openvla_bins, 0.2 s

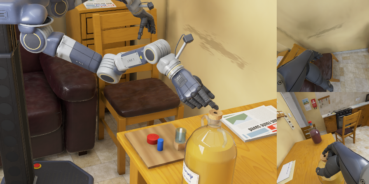R 231 28 1258, 77 56 30, 1 46 -89, 33, tips 15 14 124, 15 80 125, 7 43 74, -10 40 66, -21 39 59. L 40 -284 1996, 1 91 42, -60 34 -72, 96, tips 15 12 123, 21 -106 124, 4 -106 125, -13 -107 122, -28 -104 102. Base. Camera 950, 2 -88 -47

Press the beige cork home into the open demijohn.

128 133 131 128 128 128 87 128 128 128 128 128 128 128 128 128 128 128 128 128 128 128 128 128 128 128 128 128 255 128 128 128 128 128 128 128 128 128 128 128 128 128 128 128 128 128 128
